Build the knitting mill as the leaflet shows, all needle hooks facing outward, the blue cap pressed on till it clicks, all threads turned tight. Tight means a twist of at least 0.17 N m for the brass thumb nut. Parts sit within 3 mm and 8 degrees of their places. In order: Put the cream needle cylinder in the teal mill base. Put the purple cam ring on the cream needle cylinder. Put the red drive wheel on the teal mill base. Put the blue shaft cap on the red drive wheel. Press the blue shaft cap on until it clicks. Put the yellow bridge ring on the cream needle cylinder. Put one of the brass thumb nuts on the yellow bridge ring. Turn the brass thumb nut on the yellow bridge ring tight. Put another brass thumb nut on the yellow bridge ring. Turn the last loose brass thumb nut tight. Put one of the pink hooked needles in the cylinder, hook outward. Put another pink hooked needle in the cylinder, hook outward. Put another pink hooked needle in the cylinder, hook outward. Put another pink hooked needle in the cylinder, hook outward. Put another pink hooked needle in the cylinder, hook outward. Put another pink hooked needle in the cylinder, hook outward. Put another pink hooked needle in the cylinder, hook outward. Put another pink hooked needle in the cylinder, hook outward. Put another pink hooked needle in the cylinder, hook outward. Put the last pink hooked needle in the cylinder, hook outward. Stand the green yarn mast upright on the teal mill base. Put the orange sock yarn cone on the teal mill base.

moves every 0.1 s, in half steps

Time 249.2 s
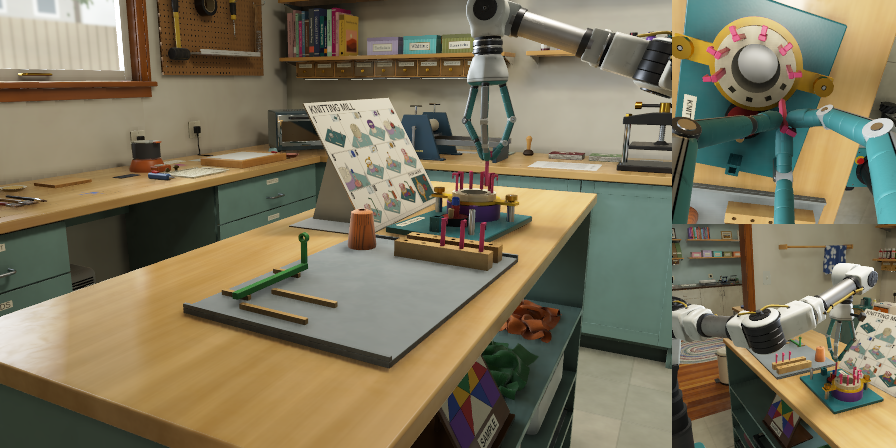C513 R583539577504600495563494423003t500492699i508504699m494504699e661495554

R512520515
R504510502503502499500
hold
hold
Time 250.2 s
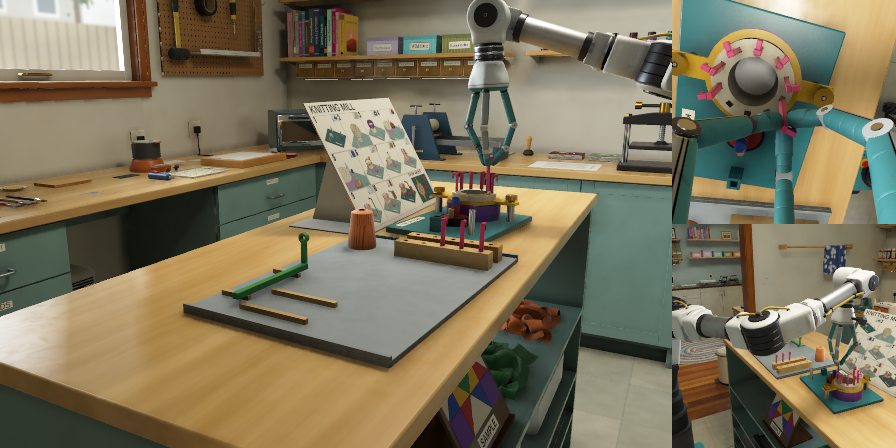C513 R584542579504600497560495420003t500492699i508504699m494504699e662495554

R504504493
R503506495
R502506496
R501508498
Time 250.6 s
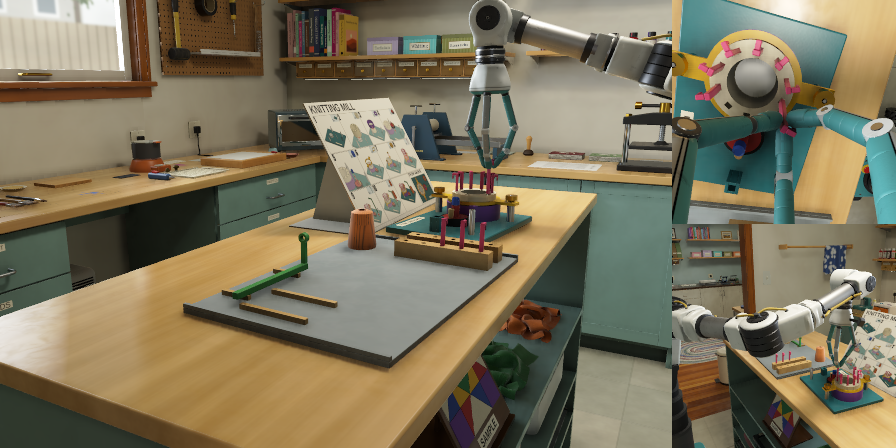C513 R584544579504600499561497421003t500492699i508504699m494504699e663496554

R501508498
R502508496
R502510496
R502510496
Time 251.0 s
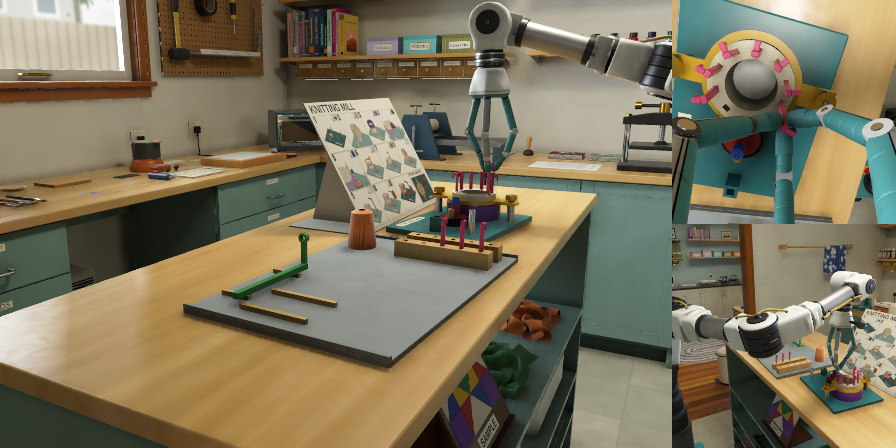C513 R584546579504600499561497421003t500492699i508504699m494504699e664496554

R499512497
R499512497
R500512496m508495497
R502510496
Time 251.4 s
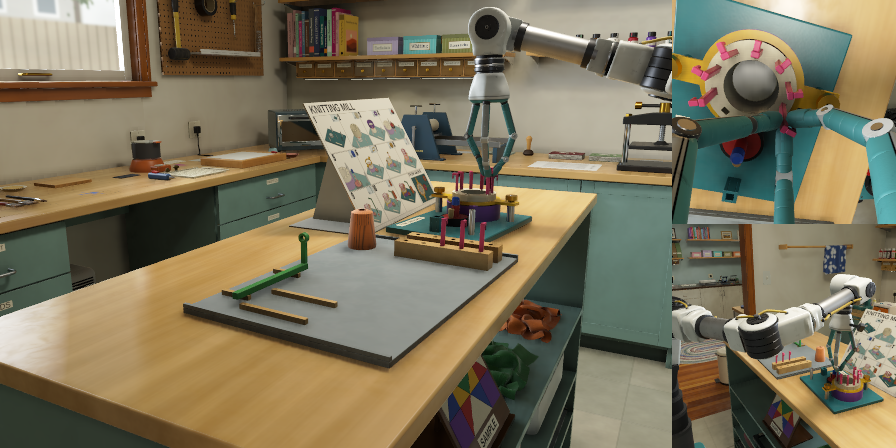C513 R584548579504600499561497421003t500492699i508504699m493504699e664497554

R502510496
R502510496
R502512496
R502510496
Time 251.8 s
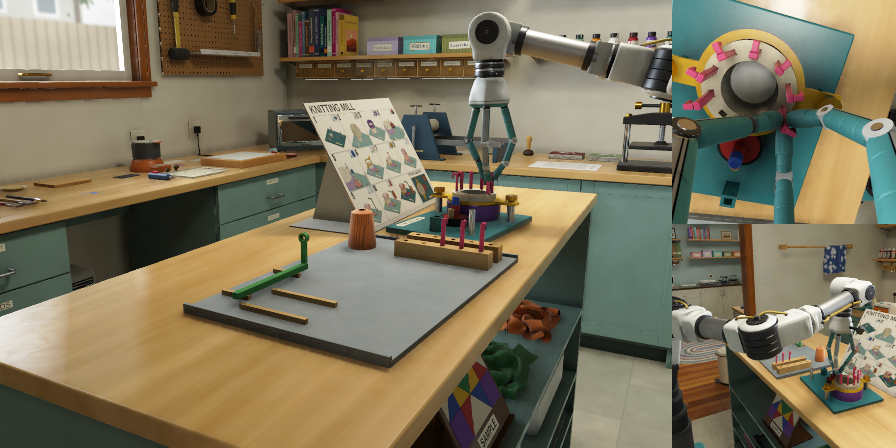C513 R584550579504600499561497421003t500492699i508505699m493504699e665497554

R501510498
R501510498500502500500
hold
hold
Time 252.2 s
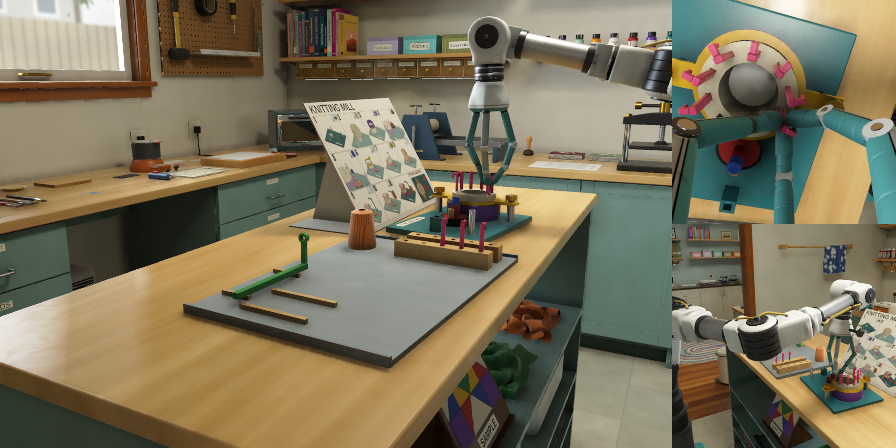C513 R584552579504600499560497420003t500492699i508505699m493504699e665498554

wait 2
Rt500503499i496497498m504497498
Rt500499500i500500501m500500501
Ri501501500m499501500
Rt500498500i501501500m499501500
Rt500498500i502501499m498501499
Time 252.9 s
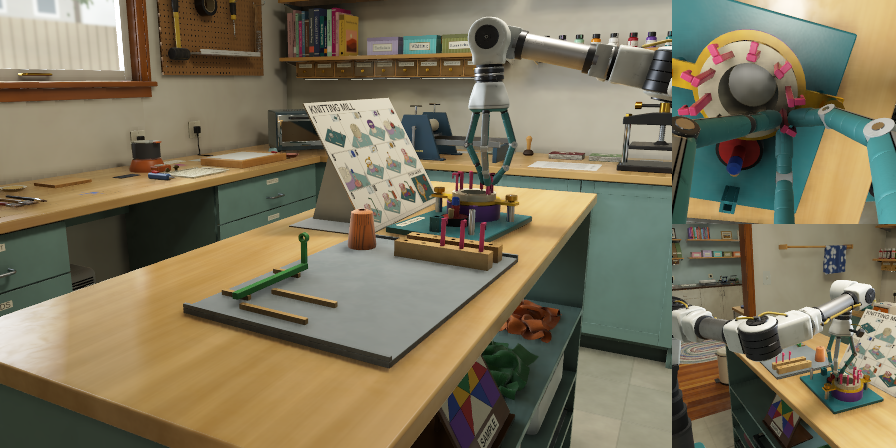C513 R584552579504600499560497420007t500491699i509506700m492505700e665498554

Rt500497500i502501500m498501500
Rt500495500i504502500m495503500
Rm496502500
Ri502501500
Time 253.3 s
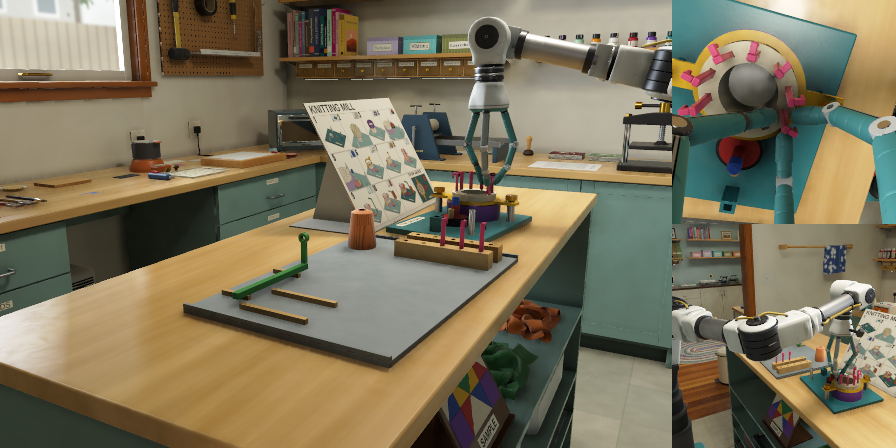C513 R584552579504600499560497420016t500486699i513507700m488507700e665498554

R500498496
R500486496
R499466493
R487448468
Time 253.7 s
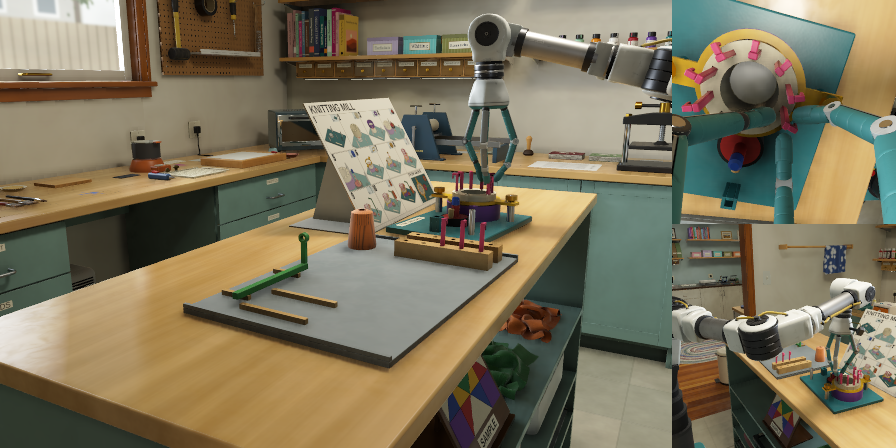C513 R584550579504600499560497420017t500485699i513508700m487508700e665498554

R470446428
R450458388501502503500e467484503
R436474363
R432486354501504503500
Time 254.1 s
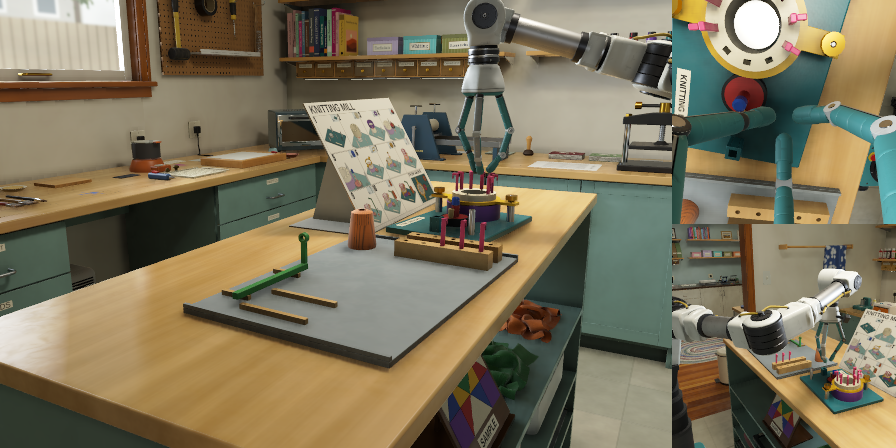C513 R577544565503600500560498420017t500485699i513508700m487508700e660495554

R432492349499504502500
R432496349499504502500
R432498349499504502500
R431498347499504502500e416488492
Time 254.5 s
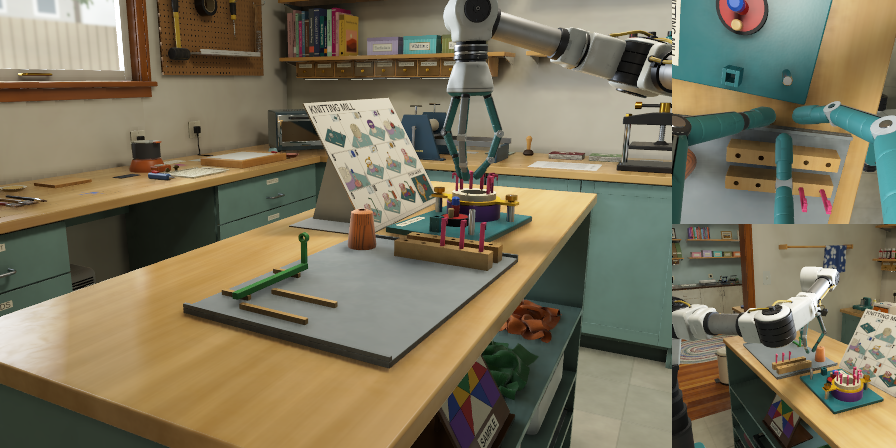C513 R564543538502600500558499419017t500485699i513508700m487508700e648494554

R430500349499504502500
R433510352501504503500
R438526359
R449542386499502502500
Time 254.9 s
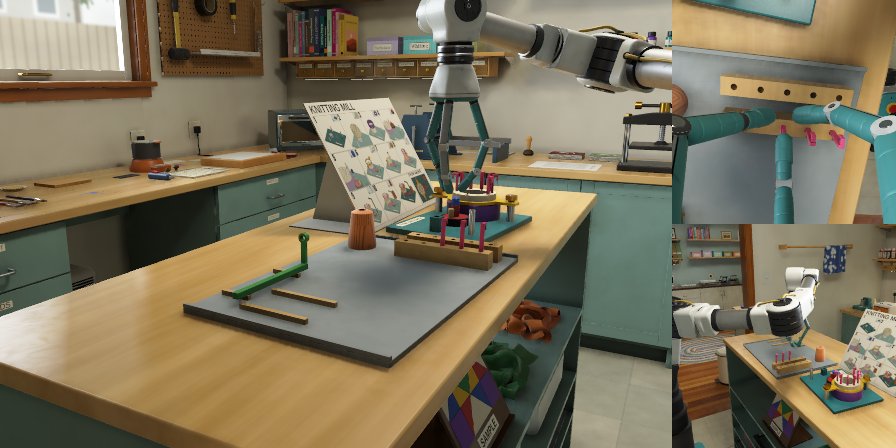C513 R554545517501600501556500417017t500485699i513508700m487508700e632492551

R467550424
R485542460
R497526485
R501510494
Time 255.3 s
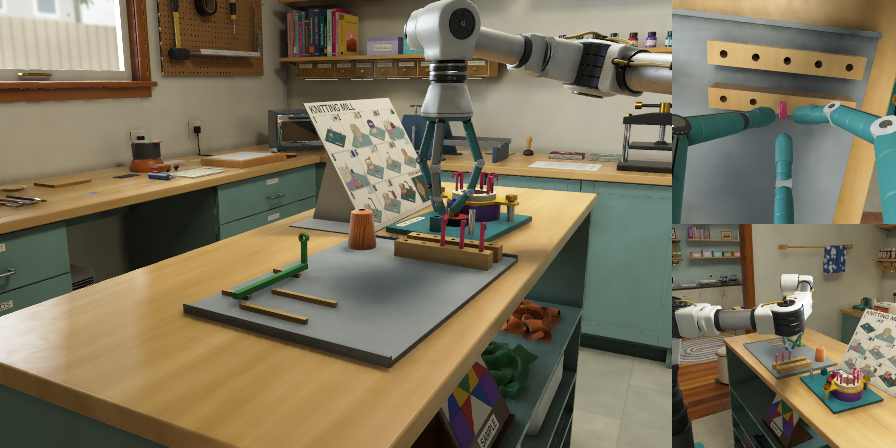C513 R549552507501600500556500417017t500485699i513508700m487508700e625495550

R502502496499500502500
hold
hold
R501510498502502501500
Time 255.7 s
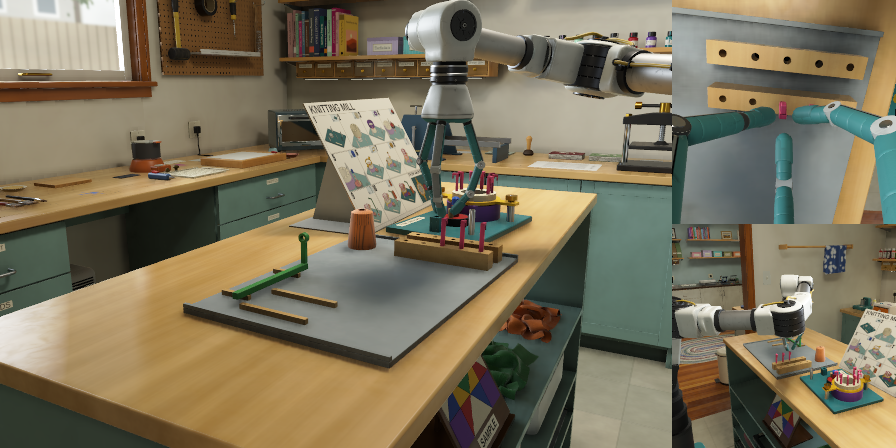C513 R549553507500600500556500417017t500485699i513508700m487508700e626495550

R500522500
R502534501502502501500
R502532501
R503524499
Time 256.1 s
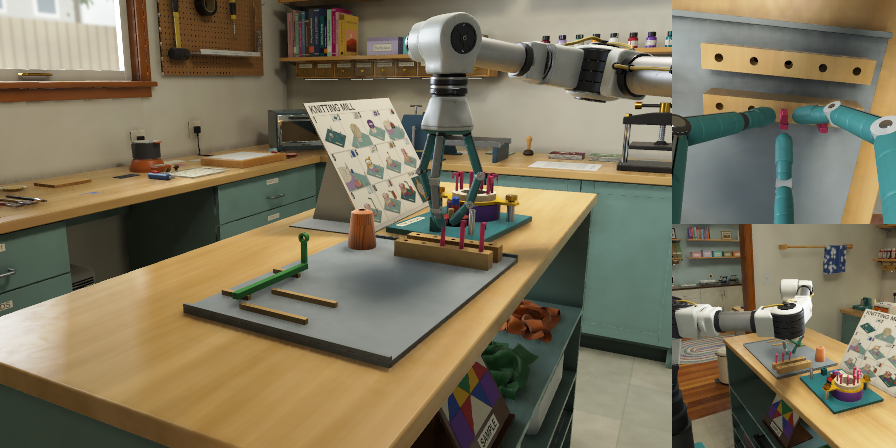C513 R549558508500600500555500417017t500485699i513508700m487508700e626497550

hold
hold
Rt500503500i498499500m502498500
Rt500505500i496498500m504497500
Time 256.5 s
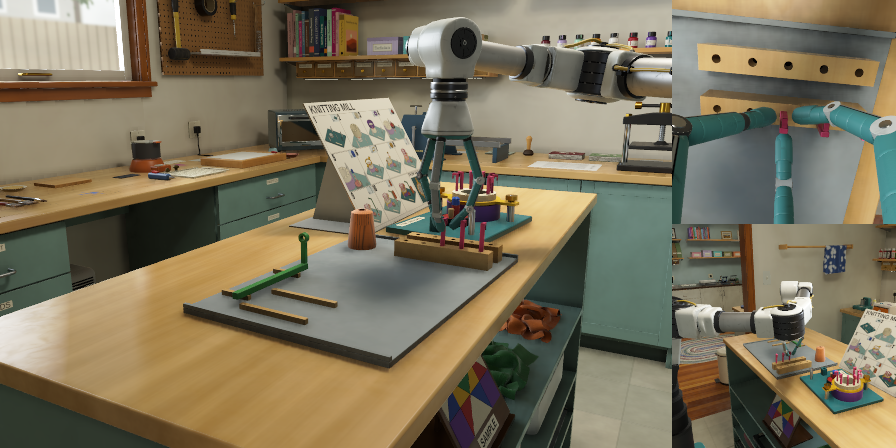C513 R549559508500600500555500417016t500486699i513507699m487507700e626498550

Rt500505500m504498500
Rt500505500i496497500m505498500
Rt500505500i496497500m505498500
Rt500505500i496497500m504497500
Rt500502499i496498499m503498499
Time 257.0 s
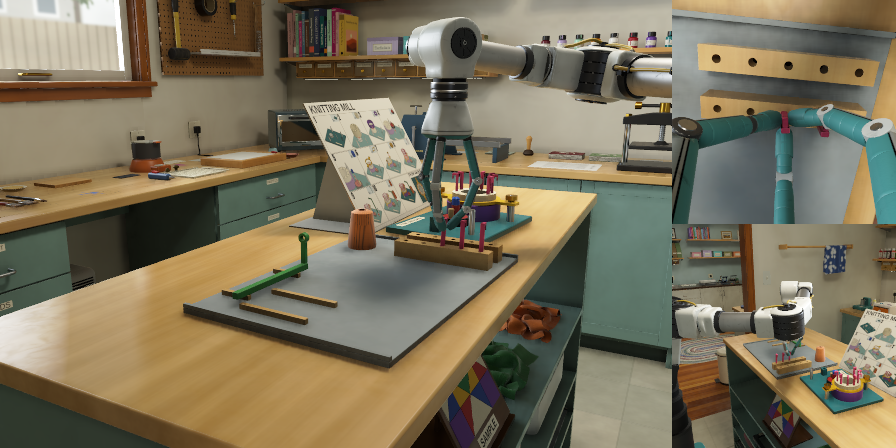C513 R549559508500600500555500417005t500492700i508505700m492505700e626498550

Rt500506497i491495496m508495496
Ri491495495m509495495
Rt500507497
hold
Rt500506498i492495497m508495497
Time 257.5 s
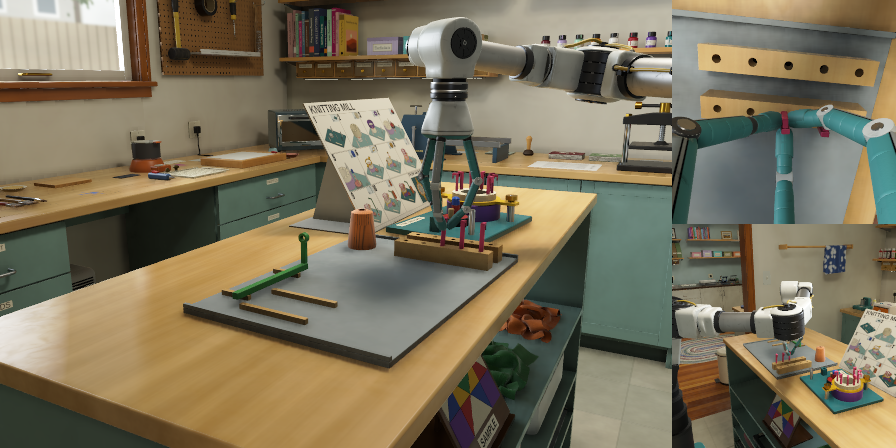C513 R549559508500600500555500417003t500493699i508504699m493504699e626498550

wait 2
R501476498
R501454498500498500500
R503418508499484502500
R509396523499466502500e515462501
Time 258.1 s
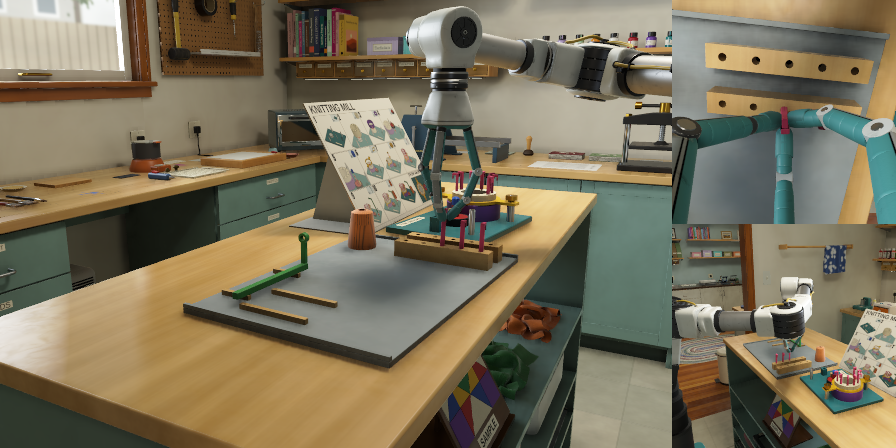C513 R549554508500600500557500418003t500493699i508504699m493504699e626496550

R517396558501438503500
R527414591501414503500
R533446614504398502500
R535470624504390502500
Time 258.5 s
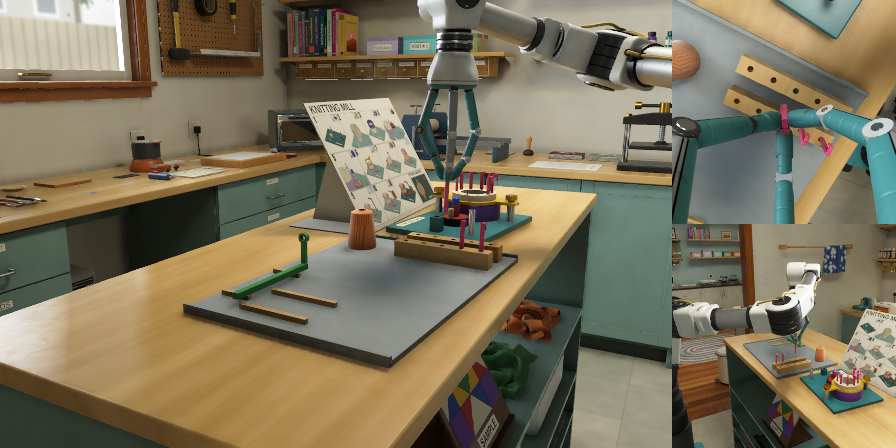C513 R552540518498600500581501441003t500493699i508504699m493504699e633491552

R535488620504386502500
R534494617504386502500
R534498612505386503500
R532496611504386505500
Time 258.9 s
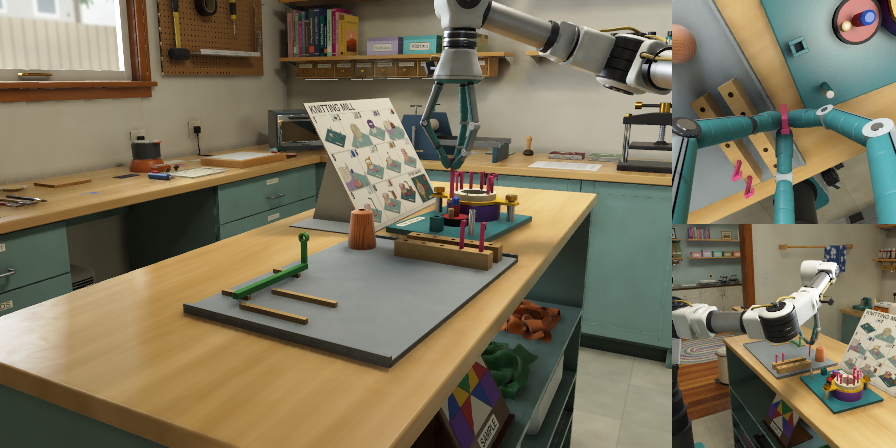C513 R558538541497600499600503508003t500493699i508504699m493504699e644493553

R532496611506386505500e552502504
R532496616507386504500
R536498622507386504500
R537498628508388502500
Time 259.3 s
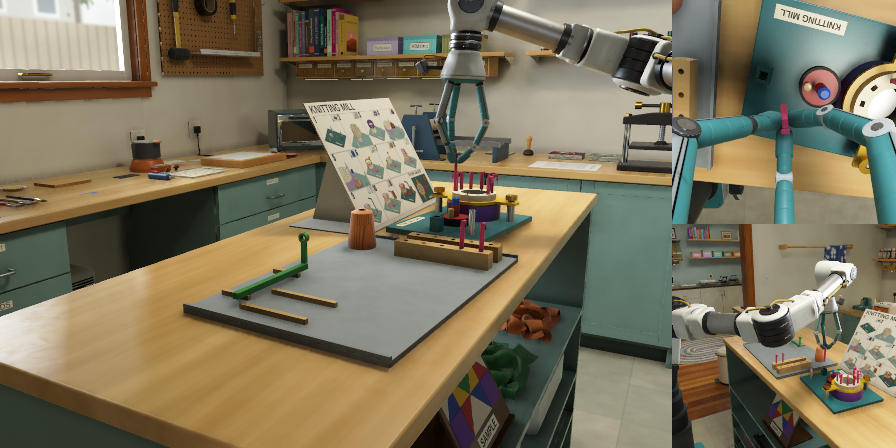C513 R563538560495600500575504566003t500493699i508504699m493504699e651494554

R537500632508396502500
R536504625508412502500
R526514593505438503500
R517524554504464502500
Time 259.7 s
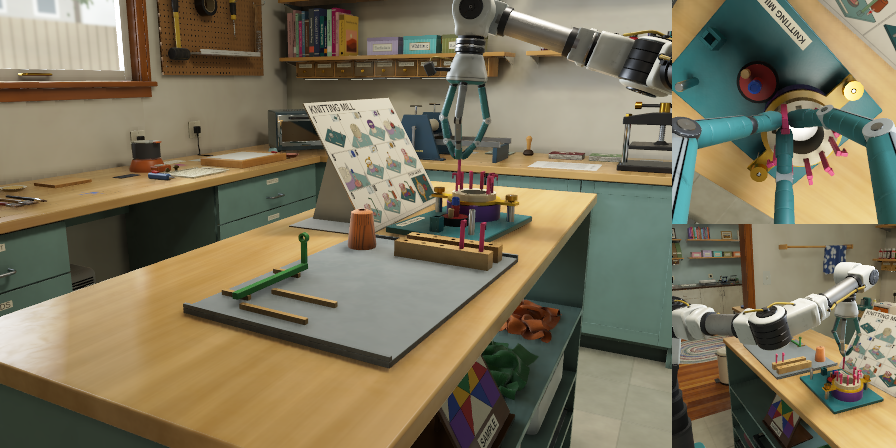C513 R569539581494600499532503595003t500493699i508504699m493504699e654494554

R507520522
hold
hold
R502498496
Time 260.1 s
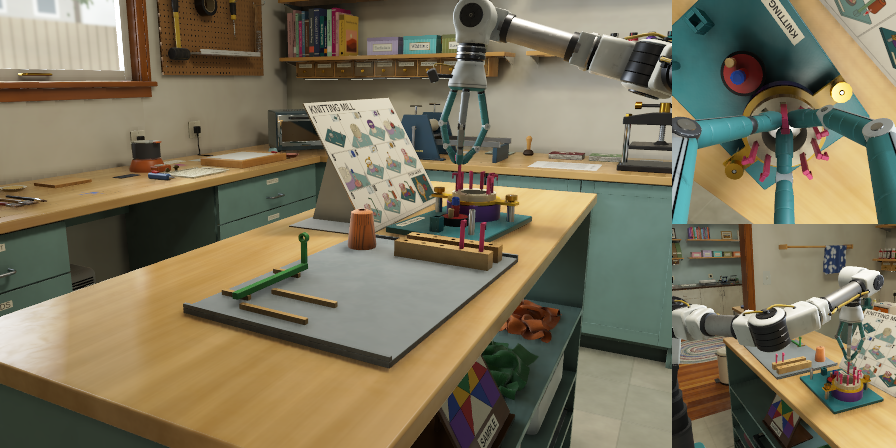C513 R570542584493600500526502597003t500493699i508504699m493504699e655495554

hold
hold
R500498496501500498500
R499502493502502496500
R499504493
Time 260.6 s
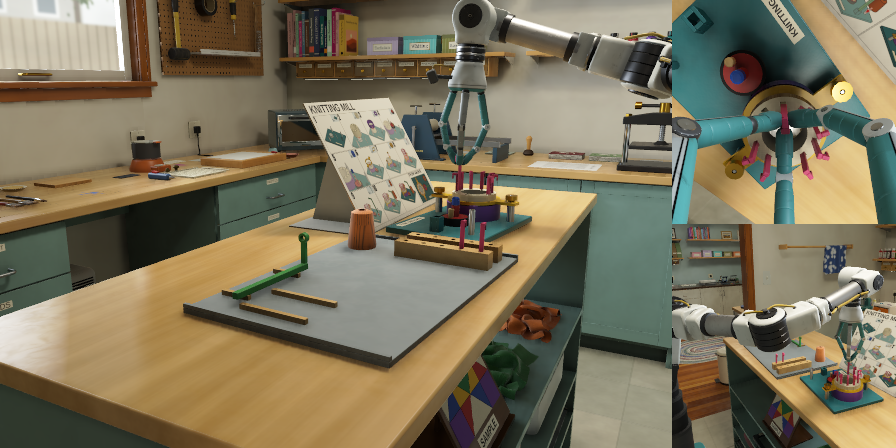C513 R570542584494600500526501597003t500493699i508504699m493504699e655495554

R498506495
R500506496
R502506496
R502506496
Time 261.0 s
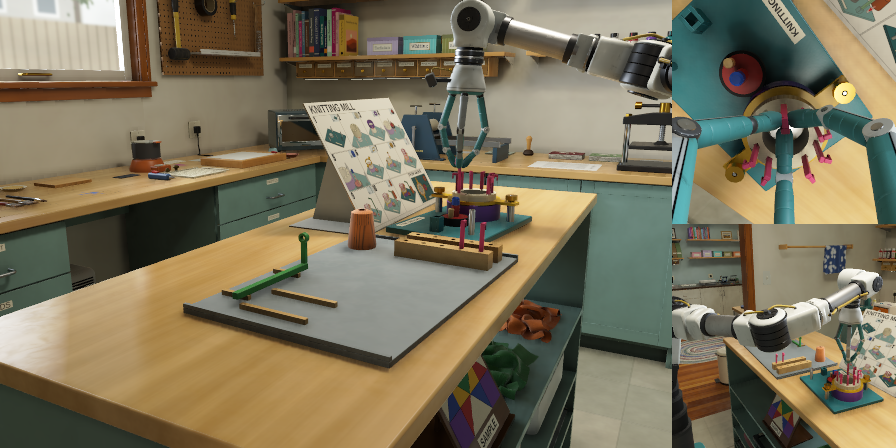C513 R569544583495600501526501596003t500493699i508504699m493504699e654495554

R502508496
R502510496
R501512498
R501512498
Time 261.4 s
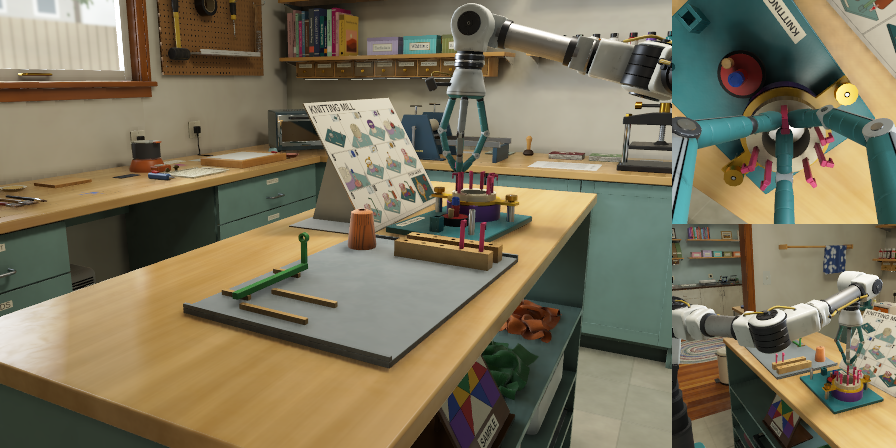C513 R570546584495600501526501596003t500493699i508504699m493504699e655496554

R501510498
R502510496
R502510496
R502512496
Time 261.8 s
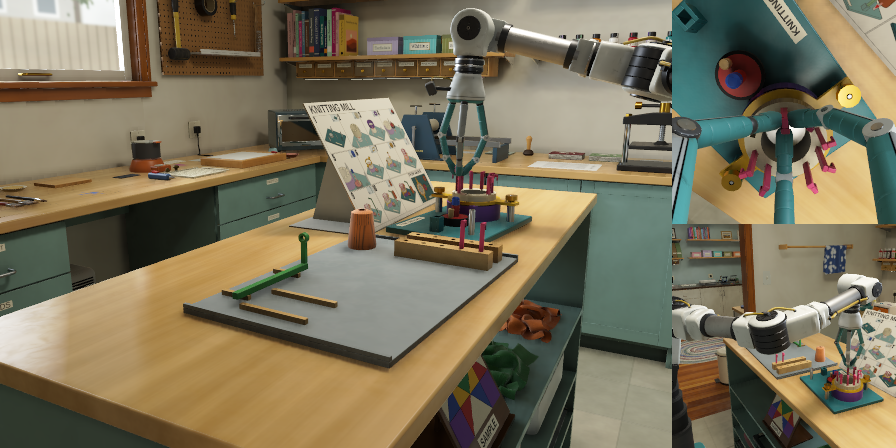C513 R570548584495600501526501596003t500493699i508504699m493504699e655497554

R502512496
R502512496
R502510496
R501510498
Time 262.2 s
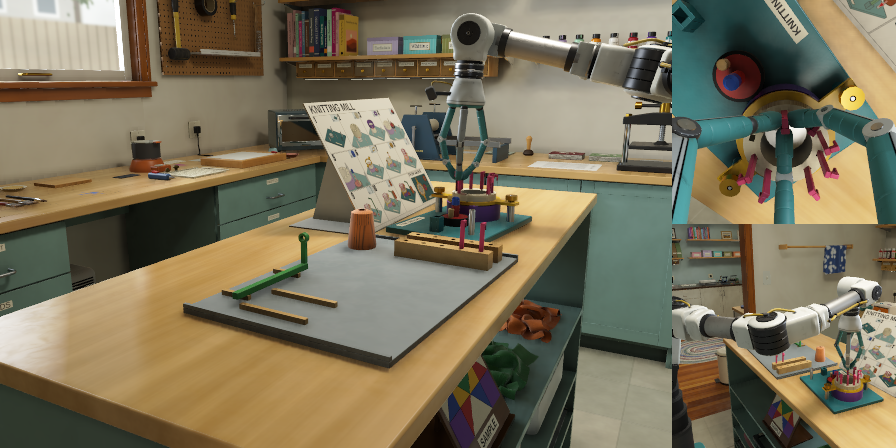C513 R570551584495600501526501596003t500493699i508504699m493504699e656497554

R501510498500502500500
R501508498
R502504496
hold
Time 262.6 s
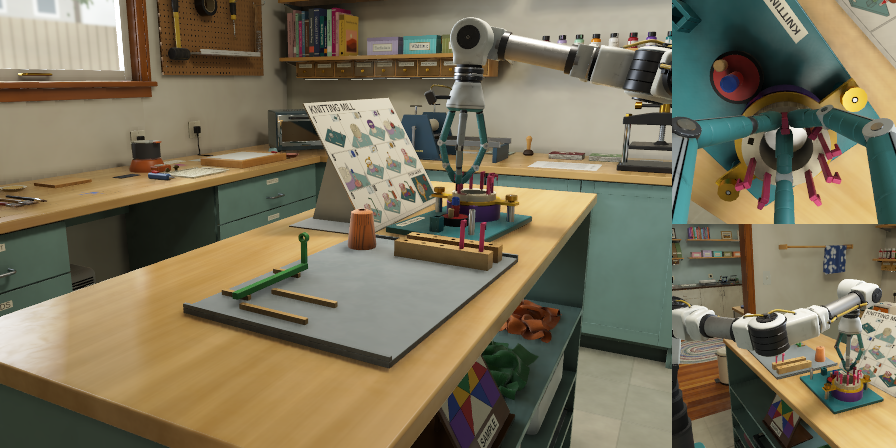C513 R570552584495600501527501596003t500493699i508504699m493504699e656498554

R500498496
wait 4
Rt500504499i494497498m506496498
Rt500501499i498499499m502499499
Rt500499500i501500500m499500500
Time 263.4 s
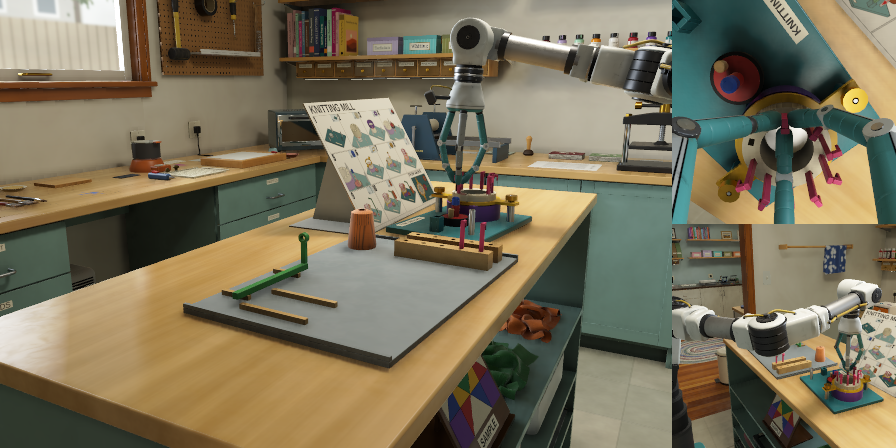C513 R569552584495600501527501596005t500492699i508505699m492505699e656498554

Rt500499500i501501500m499501500
Rt500498500i502501500m498501500
Rt500497500i502501500m498501500
Rt500495500i504502500m496502500
hold
Rt500497500
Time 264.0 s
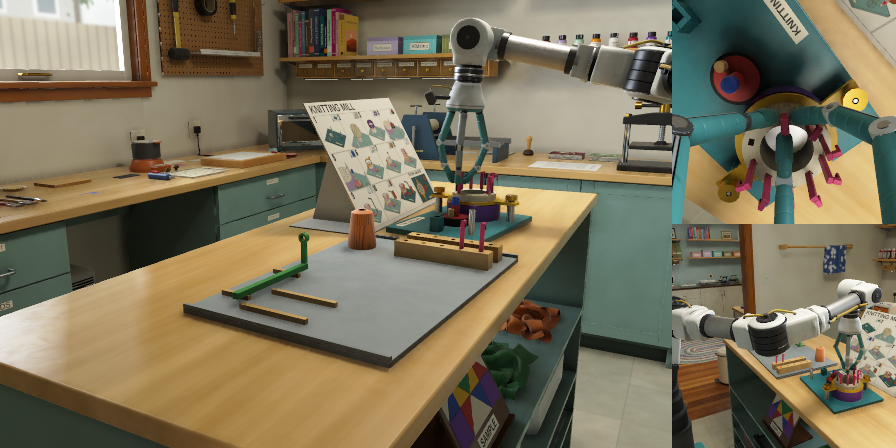C513 R569552584495600501527501596015t500486699i512507699m488507699e656498554

hold
R502492496m499500500
R502476496
R500458487
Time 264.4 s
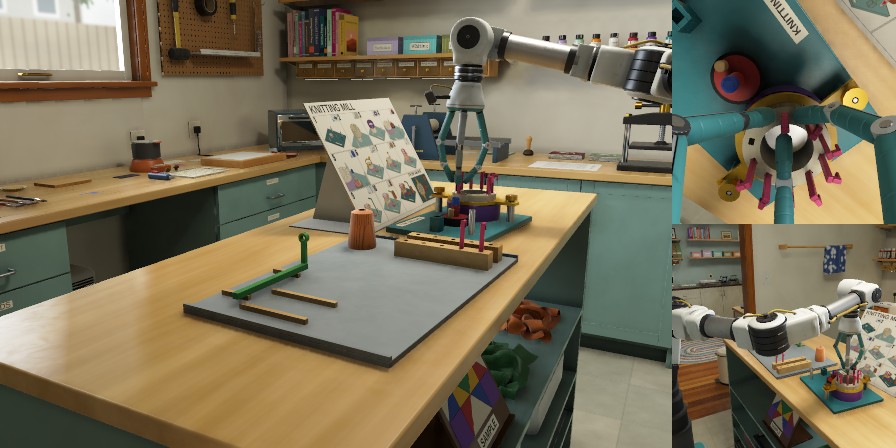C513 R569552584495600501527501596017t500485699i513507699m487507699e656498554

R495448453500502500500
R487450412501504498500
R482464378501506498500e496490500
R478478360499508497500e491492500
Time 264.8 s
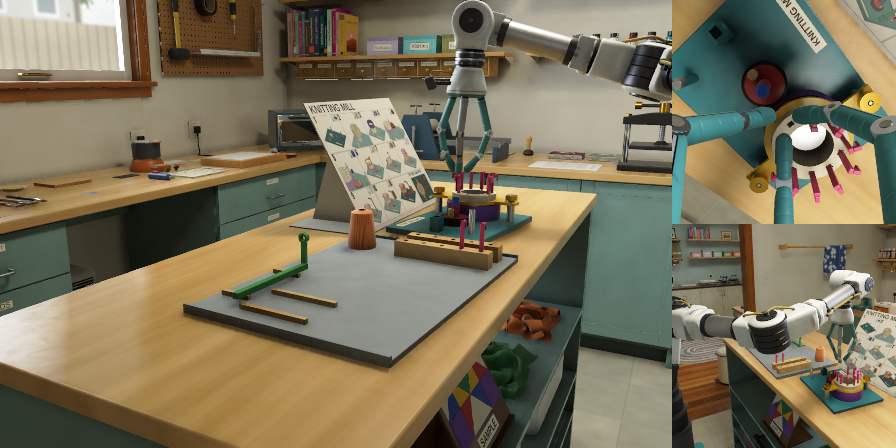C513 R568544573495600501529500596017t500485699i513508699m487507700e655496554

R477490353499510497500
R478494351497510496500
R477496348497510496500
R479496349497510496500
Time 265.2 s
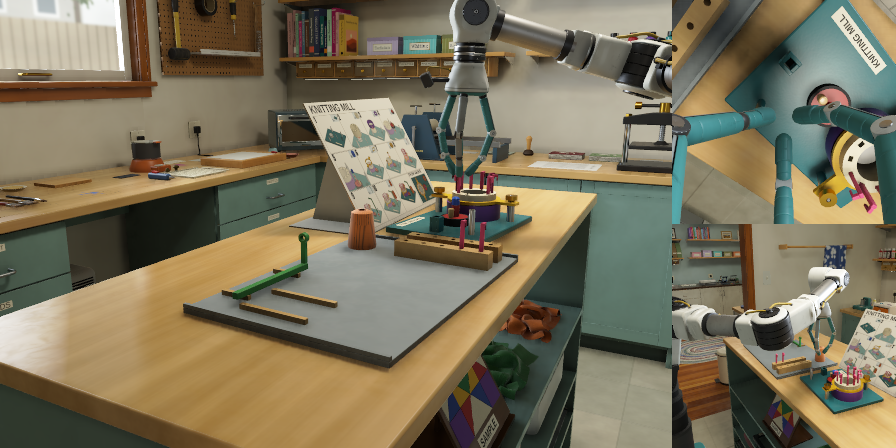C513 R564543549497600501534500594017t500485699i513508699m487507700e651495554

R479498349497510496500
R478500351497510496500e440494494
R478502351497510496500e435488491
R477508353499510497500e431490489
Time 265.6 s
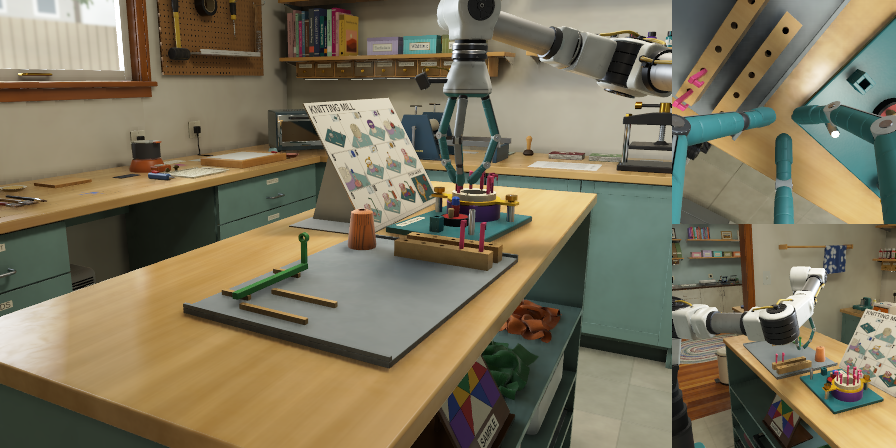C513 R560544525499600501540500592017t500485699i513507699m487507699e641494553

R480522361499510497500
R484538379
R490546416
R495544453498502499500
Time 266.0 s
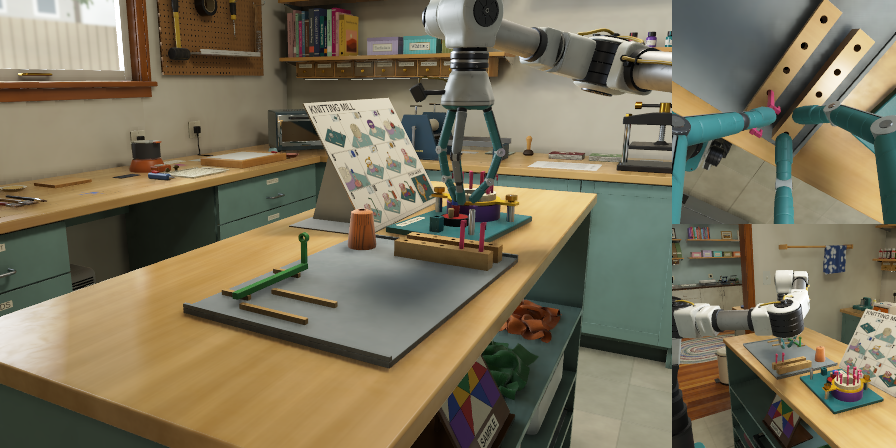C513 R557549505500600501543499590017t500485699i513507699m487507699e629494551

R500528482
R501514494
hold
hold
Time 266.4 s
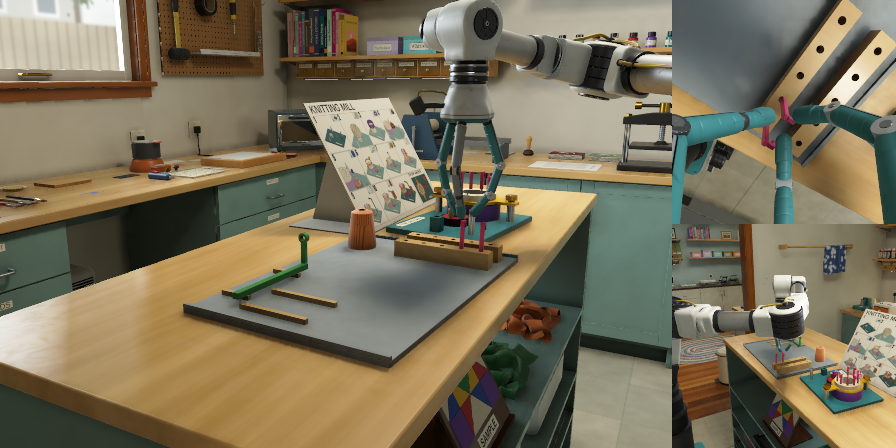C513 R557553503501600500544499590017t500485699i513507699m487507699e629496551

hold
R501510498499500502500
R500524500
R500534500
R500534500
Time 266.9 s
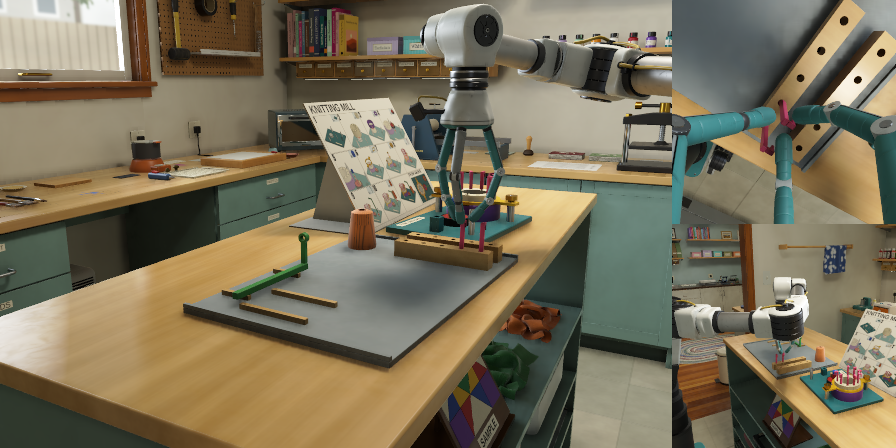C513 R556556503500600500544500590017t500485699i513507699m487507699e629497551

R501524498
hold
hold
Rt500502500i498499500m503499500
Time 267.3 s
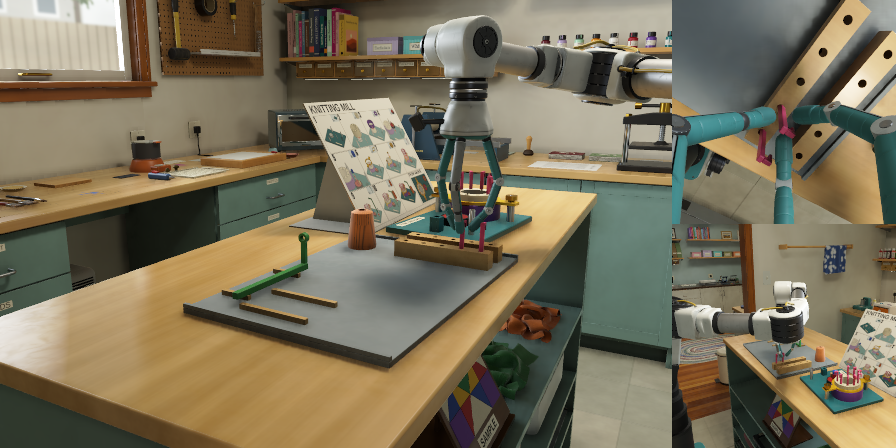C513 R556559503500600500544500590017t500485699i513507699m487507699e630499551

Rt500504500i496498500m504498500
Rm504498500
Rt500504500i496498500m504497500
Rt500504500i496498500m504497500
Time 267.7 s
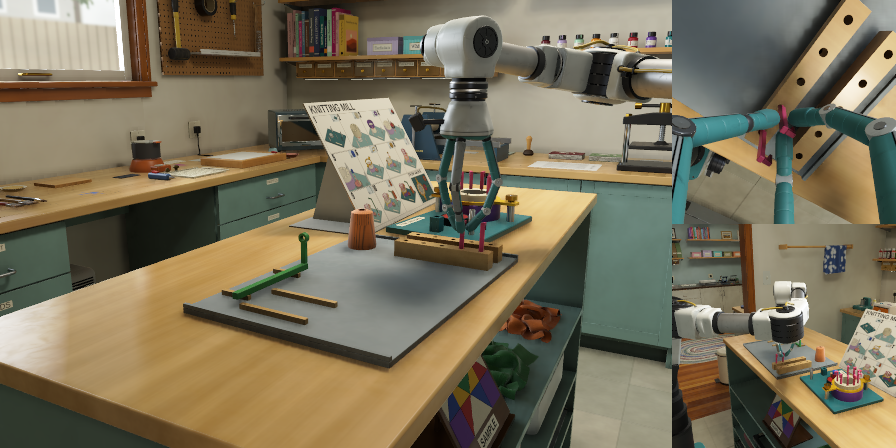C513 R556559503500600500544500590009t500489699i510506699m491506699e630499551

Rt500504500i496498500m504497500
Rt500501500i499499499m502499499
Rt500504498i494496497m507496497
Rt500506498i491495496m510495496
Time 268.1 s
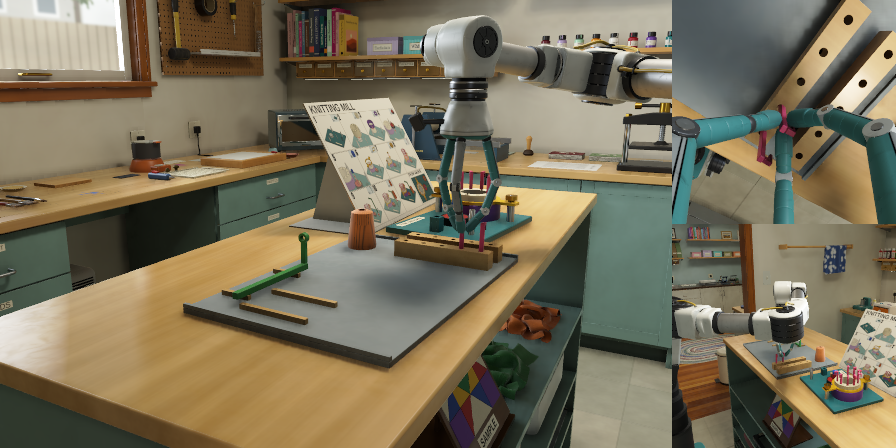C513 R556559503500600500544500590005t500491699i508504699m493504700e630499551

Rm509495496
Rt500506498
hold
hold
R501478498
